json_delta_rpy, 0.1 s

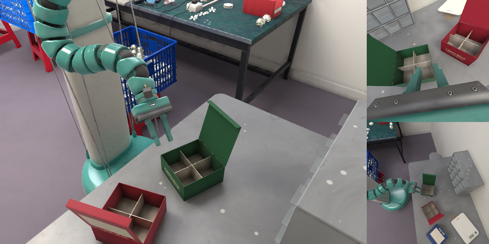R 538 -260 134, 68 -31 -66, -40 -92 2, 30. Camera 951 -723 728, -45 62 -65, 81 59 0

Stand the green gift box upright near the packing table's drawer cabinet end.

{"arm": {"position": {"x": -3.9, "y": -0.9, "z": -6.3}, "rotation": {"roll": 0.7, "pitch": 0.5, "yaw": -0.1}}}
